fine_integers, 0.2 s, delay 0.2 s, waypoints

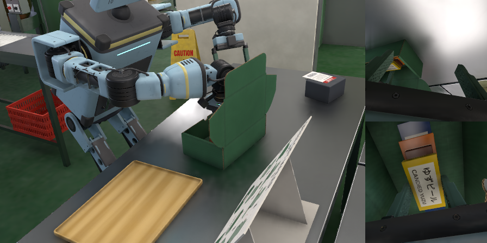R 581 -11 62, 0 0 -100, -100 2 0, 51. L 447 251 176, 36 -25 -90, 57 82 1, 110. Base. Camera 1227 -916 710, -59 65 -48, 76 64 -8
58128,-1058,6209,-22015,22399,81,5106,44675,25079,17636,8142,25744,-1804,10966,0,0,0

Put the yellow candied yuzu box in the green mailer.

58130,-1060,6207,-22027,22398,168,6705,45714,24514,17781,8141,25752,-1810,11000,-75,45,6
